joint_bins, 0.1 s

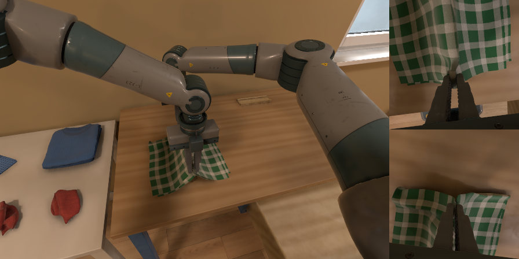R joints 98 23 -100 82 -82 84 58, 683 -106 922, 0 0 -100, 0 -100 0, 4. L joints 116 -2 -116 105 -69 60 95, 471 -103 923, 0 0 -100, 0 -100 0, 11. Torso joints 653. Base. Head -14 41. Camera 138 -22 1385, 72 -19 -66, -25 -97 0

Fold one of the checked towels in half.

130 128 129 128 130 130 128 11 131 129 129 128 131 129 126 4 128 128 128 128 128 128
